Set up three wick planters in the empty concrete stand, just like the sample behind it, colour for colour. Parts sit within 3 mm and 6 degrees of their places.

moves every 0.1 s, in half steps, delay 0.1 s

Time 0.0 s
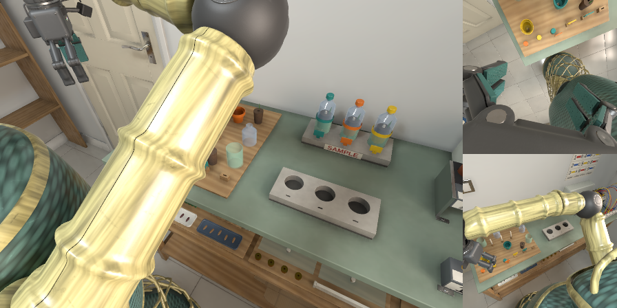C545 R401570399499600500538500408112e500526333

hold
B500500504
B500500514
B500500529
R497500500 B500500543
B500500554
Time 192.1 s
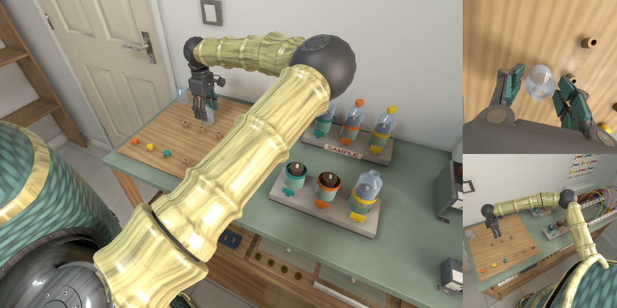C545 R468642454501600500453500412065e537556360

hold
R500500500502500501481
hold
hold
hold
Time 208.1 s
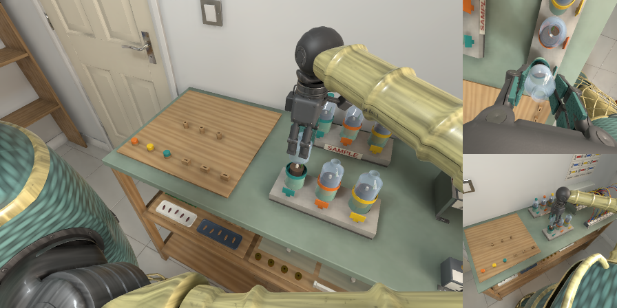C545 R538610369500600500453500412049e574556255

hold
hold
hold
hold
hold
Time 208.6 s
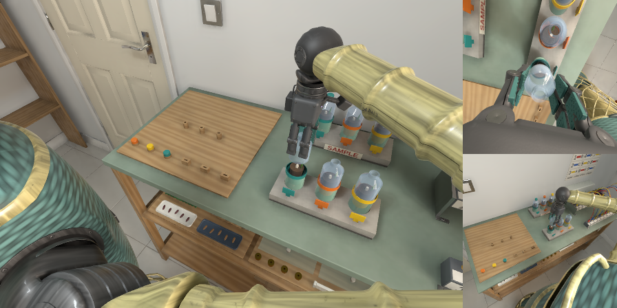C545 R538610369500600500453500412049e574555255

R500506500
R500518500
R500534500
R500546500500500497500e508522503
R500544500
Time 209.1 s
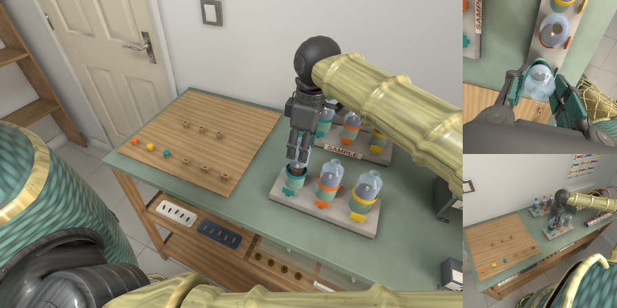C545 R538615369500600500453500412049e574557255

R497534500
R497522500
R497516500
R500514500
R500510500
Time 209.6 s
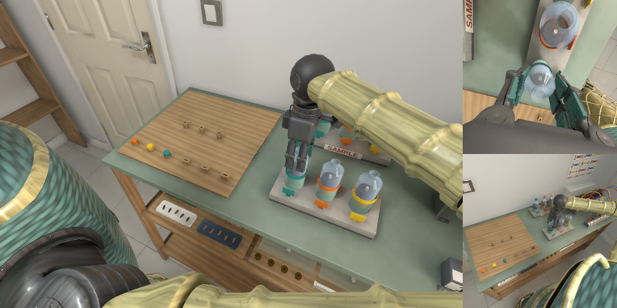C545 R538623370501600500453500412049e575560256

hold
R497502500
hold
hold
hold
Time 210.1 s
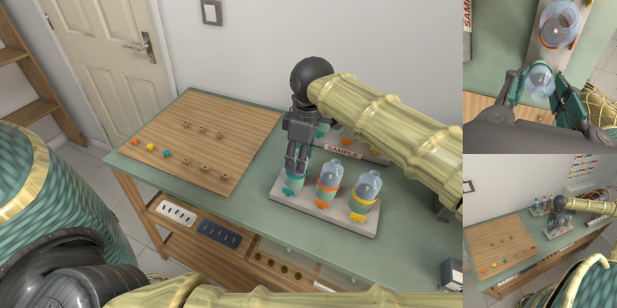C545 R538624369501600500453501412049e575561256

R500502500500500500510
hold
hold
hold
R499496502
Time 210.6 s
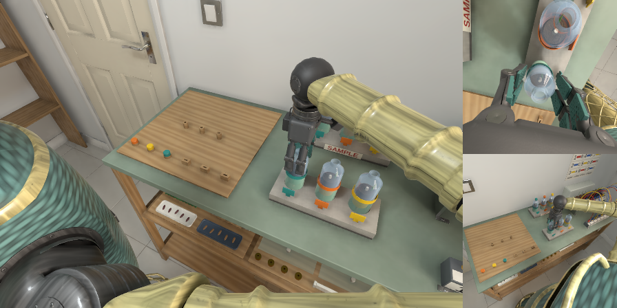C545 R538624369501600500453500412059e575561256

R499488502
R499474502
R497452500
R496436499
R488430503
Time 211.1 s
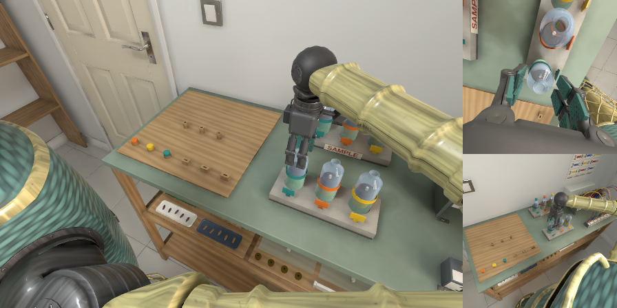C545 R538617369501600500453501412059e575559256

R479438509
R457466519
R434496527500500500497
R414514534500500500497e497480566
R402524538
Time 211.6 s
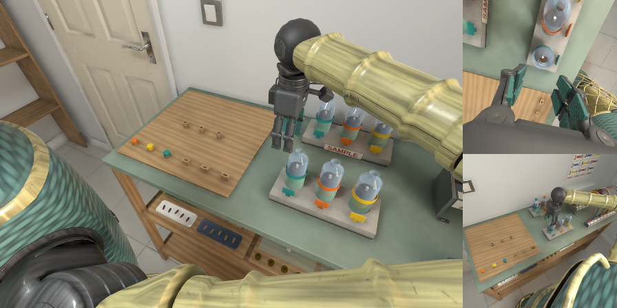C545 R529607373501600500453501412059e573551262

R396528539
R396528539500500503493
R395526540
R396528541500500503497e479484601
R395530540
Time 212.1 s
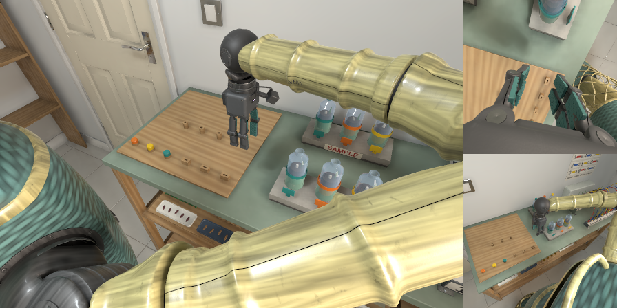C545 R499614385501600500453500412046e569543286

R396528539502500501496
R396526539
R395528540502498501497
R396530541e453494607
R396528541e449498606
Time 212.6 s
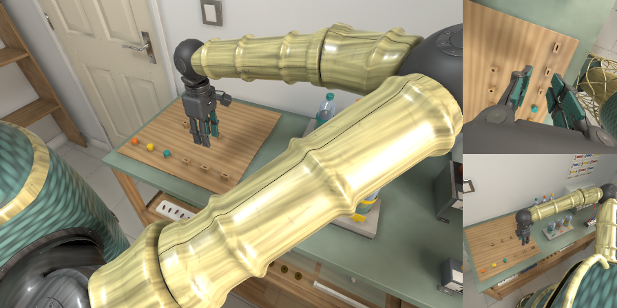C545 R472622395501600499453500412038e560538314

R395528540
R395528540
R395528540
R398526540
R398528540500500503500
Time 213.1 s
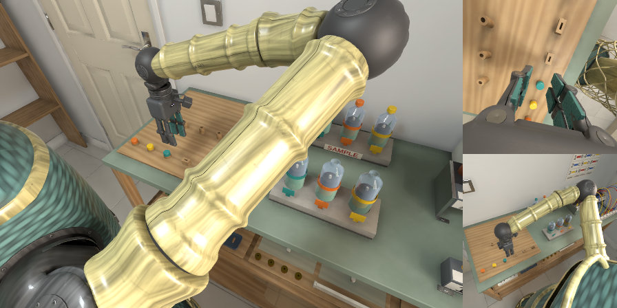C545 R444630406501600499453500412038e543537343

R400530539
R414532534
R431530527e448520556
R454524519
R472516512
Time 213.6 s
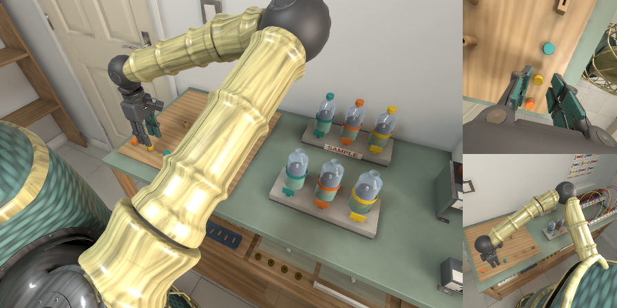C545 R422638415501600499453499412038e524540364

R487508505
hold
hold
hold
hold
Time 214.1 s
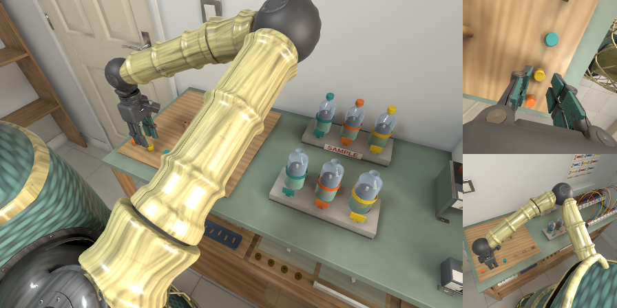C545 R419639416500600499453499412038e521541367

hold
hold
R502506501502502501500
R502514501
R503526500
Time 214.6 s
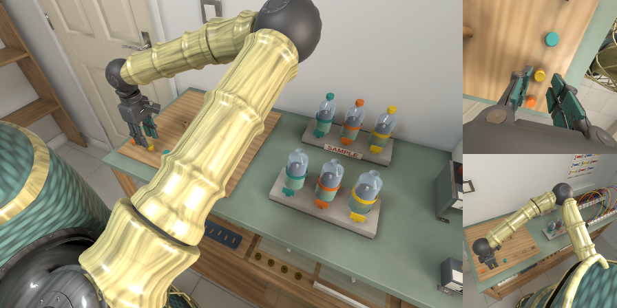C545 R419640416500600500452500412038e521541367

R500532500501500498500
R500528500
R500518500
R500508500
hold
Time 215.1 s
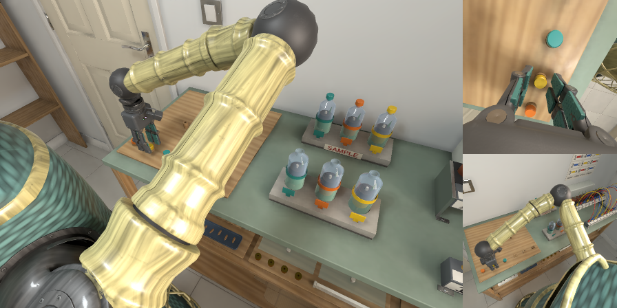C545 R420646416500600500452500412038e521544368

hold
R498500499500500500479
R500500500
hold
hold
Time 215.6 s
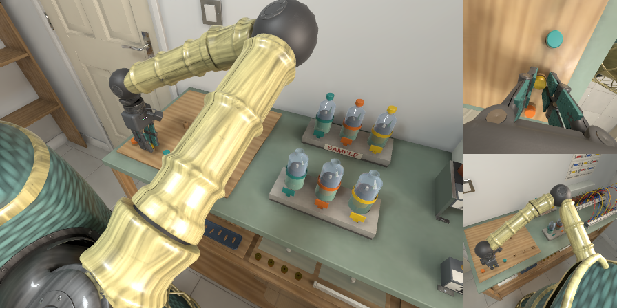C545 R420646416500600500452500412021e520544369

hold
R497500500500500500495
hold
hold
R500490500
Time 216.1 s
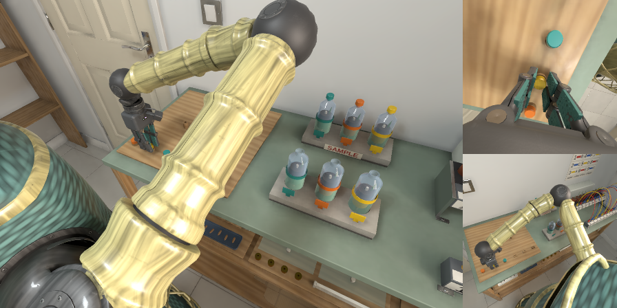C545 R420647416501600500452500412021e520544369

R501478498
R507460497
R517448493
R542448483
R564456472
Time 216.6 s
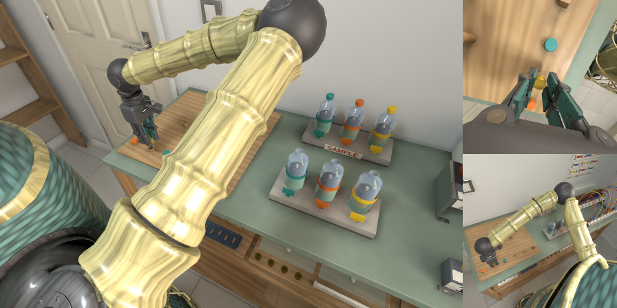C545 R422637415500600501453501412021e523540365

R584466465
R595470460
R598472459e580500412
R599474458
R599474458
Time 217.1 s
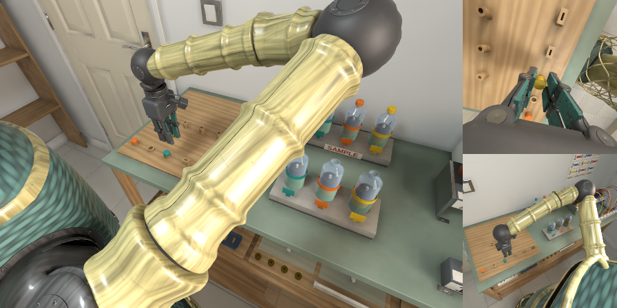C545 R446629405500600501452501412021e541537345

R598472459
R596472458
R599472458
R599474458e553516395
R598472459
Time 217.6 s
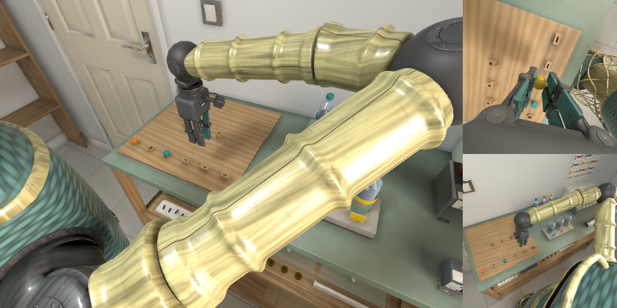C545 R472621393500600501453501412021e558538317

R598472459
R598472459
R599474458
R599472458e526528398
R598472459498500499500
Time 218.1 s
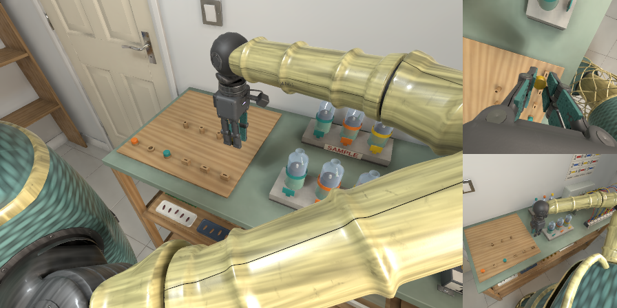C545 R499614382500600501453501412021e569543288

R598472459
R598472459
R598472459
R601476459
R601480459e504536426
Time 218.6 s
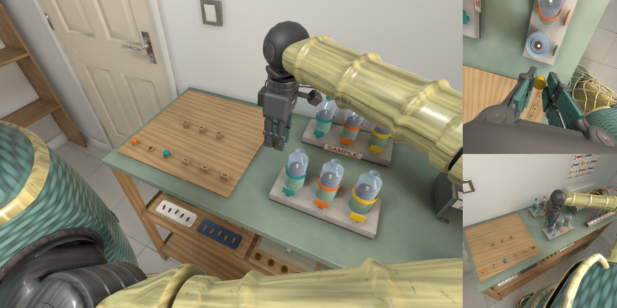C545 R522607371499600501453501412021e573551262

R601486459e503538431
R602494460e499536436
R602498457e497534439
R602500457e496536443
R601500459
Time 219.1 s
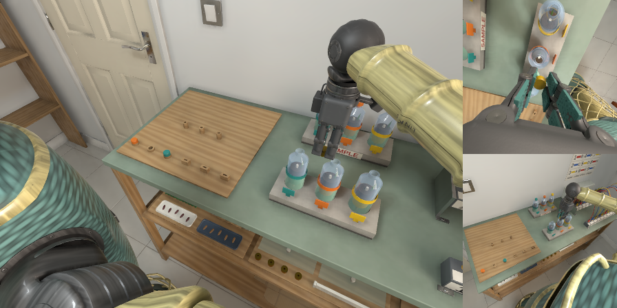C545 R552604359499600501453501412021e573561242

R598502459
R586502466
R570506471
R547506482
R530504489
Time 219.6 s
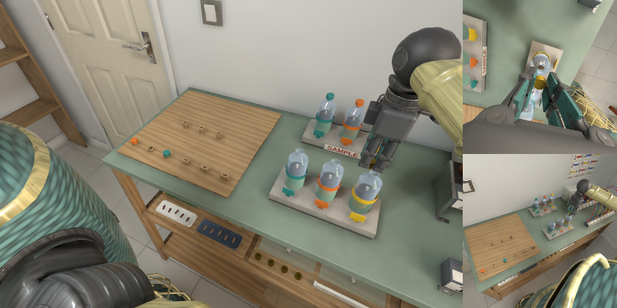C545 R573605350499600501453501412021e571568231

hold
R503500500
hold
hold
hold
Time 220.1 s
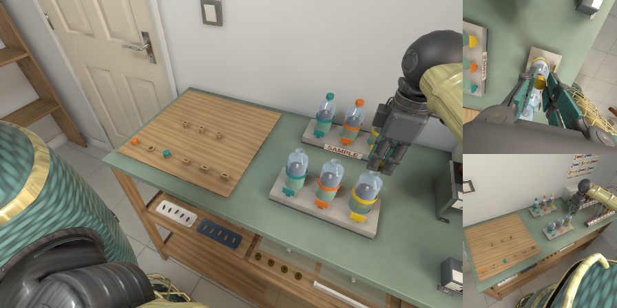C545 R577606348500600501453501412021e571569230

hold
hold
hold
R499508502497500500500
R499516502
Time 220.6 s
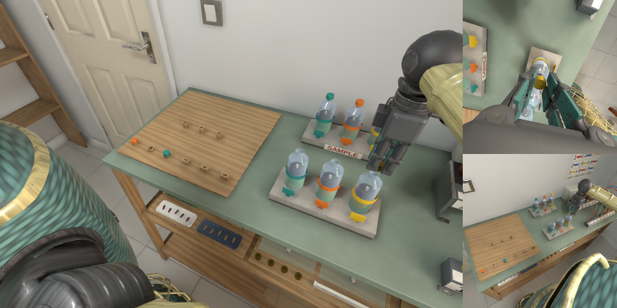C545 R577606348500600501453501412021e571569230

R499518502
R499516502
R499514502
R499512502
R497508500
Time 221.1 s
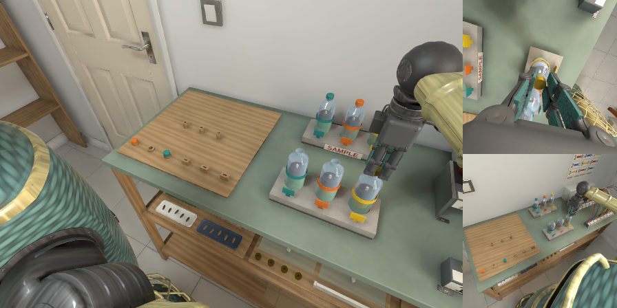C545 R577611348500600499453499412021e571570230

R498502499
hold
hold
R499500502500500500510
hold
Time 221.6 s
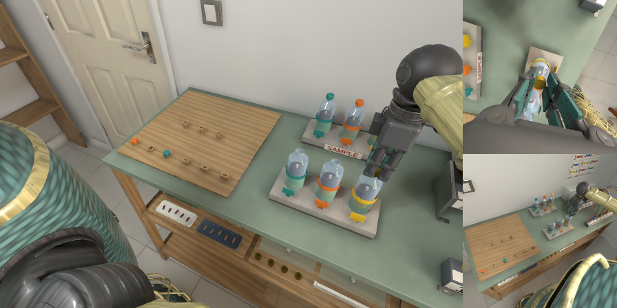C545 R577612348500600500453500412021e571570230

hold
hold
R497496500
R497488500
R497478500
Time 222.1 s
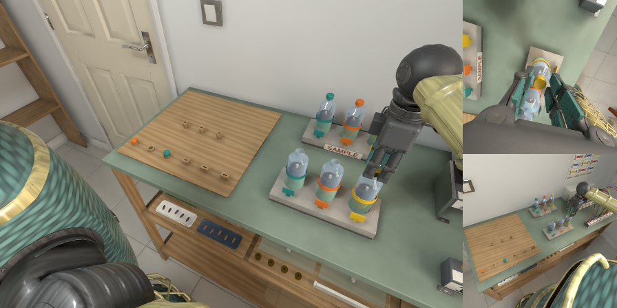C545 R577611348500600500453500412032e571570230

R493460503
R483450507
R463462518
R443482525
R421498534e507486535
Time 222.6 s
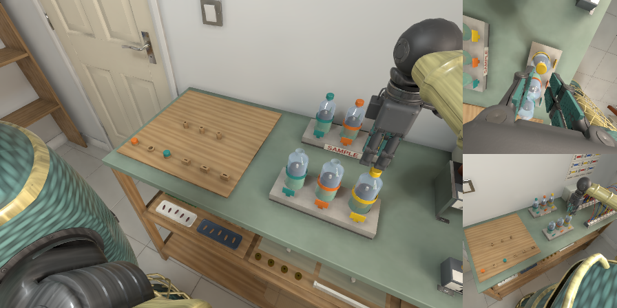C545 R572602351500600500453500412032e571566232

R408508540
R401512542
R400512544500500500500
R400514544
R400514544502500501503
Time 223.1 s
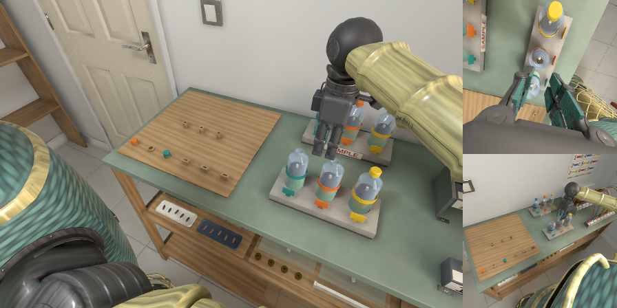C545 R547605362501600499453500412032e573560244

R400514544
R400514544e498468575
R400518544e497474584
R400520544e494472584
R400522544e490472589
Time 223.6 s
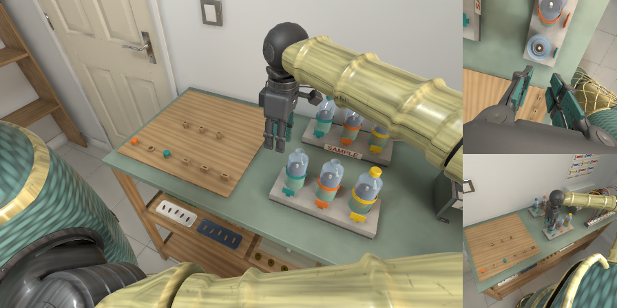C545 R521609373501600499452500412035e573551263

R400522544e487472594
R400522544e483474596
R401522542502500501503
R403522543
R401520545
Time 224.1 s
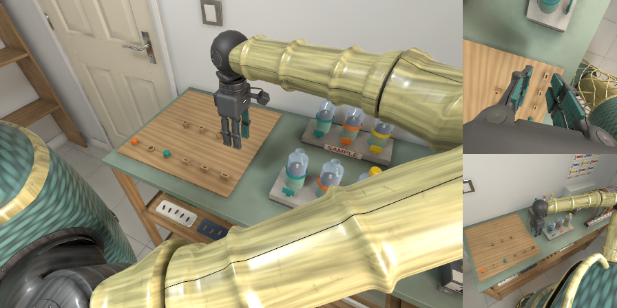C545 R497614383501600499452500412037e569543289

R401522545
R400522544e460488604
R400522544
R401522545
R401522545
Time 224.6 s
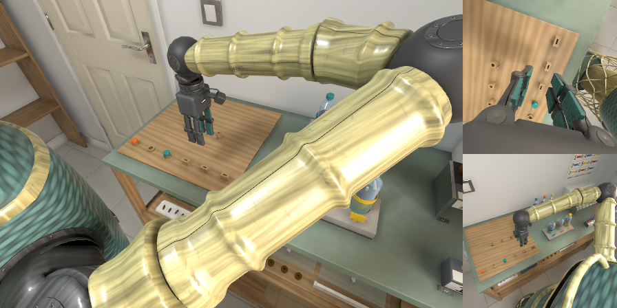C545 R468621396501600499452500412038e558537318

R400522544
R401522542
R401522545
R401522545e430510590
R400522544
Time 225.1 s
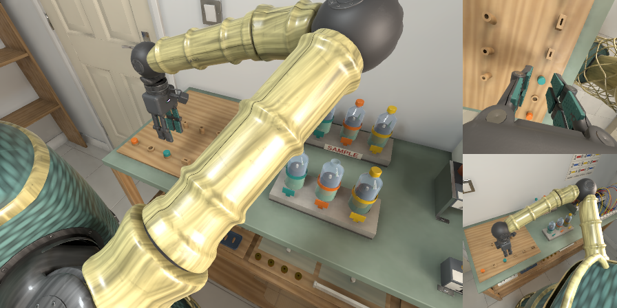C545 R442627408501600499452500412038e540534344

R400524544
R400522544
R403524543
R408526542
R422530537
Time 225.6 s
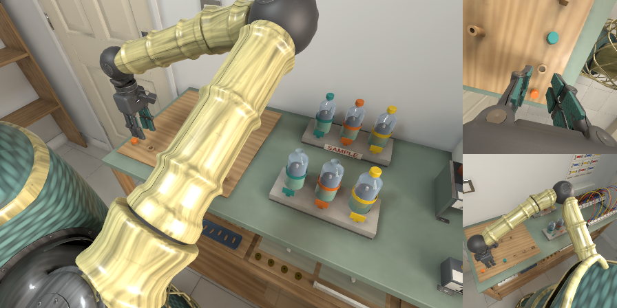C545 R418632418501600499452499412038e519537366

R436528531
R456522520
R475514511
R489506505
hold
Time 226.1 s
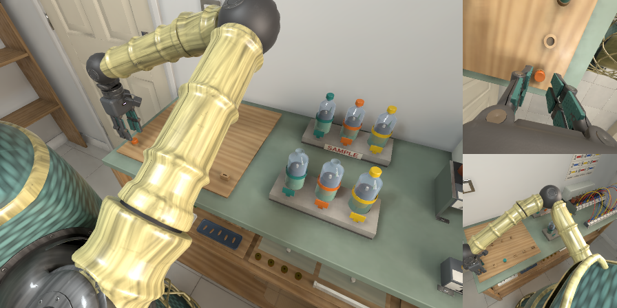C545 R403639425501600499452500412038e505541377

hold
hold
hold
hold
R500500500
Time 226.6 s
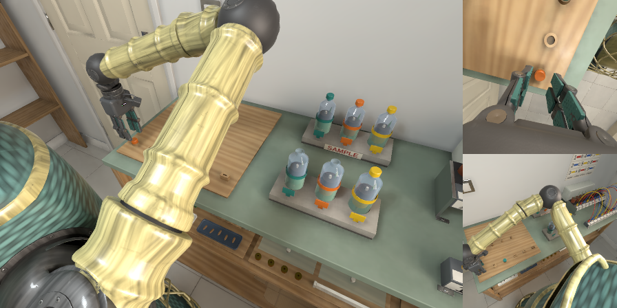C545 R403639425500600500452500412038e505541377

hold
hold
R500508500
R502516501
R502528501
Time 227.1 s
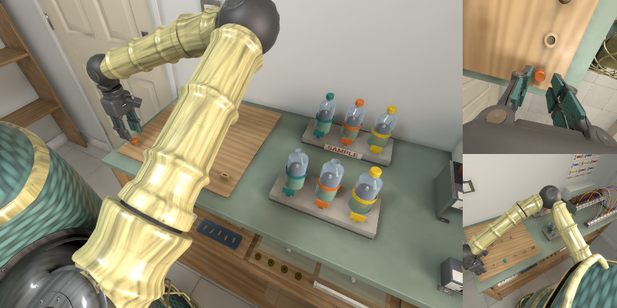C545 R403640425500600500452500412038e505542377

R500532500
R500528497
R501520498
hold
hold
